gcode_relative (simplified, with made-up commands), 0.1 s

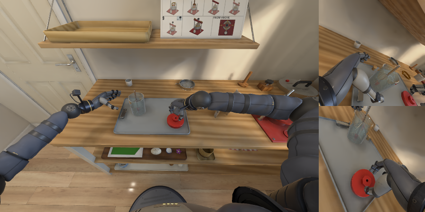R 496 -164 71, 0 0 -100, 92 39 0, 50, tips 15 15 124, 24 79 125, 6 79 125, -10 40 66, -22 39 59. L 615 157 125, 1 -94 -34, -100 -1 0, 96, tips 15 22 117, 21 -115 118, 4 -117 120, -13 -117 115, -29 -113 96. Camera 129 -12 551, 68 -10 -72, -15 -99 0

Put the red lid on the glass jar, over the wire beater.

T1 G91 G1 X0.0 Y0.0 Z-0.4 A0.1 B-0.1 C-0.5 S49.6
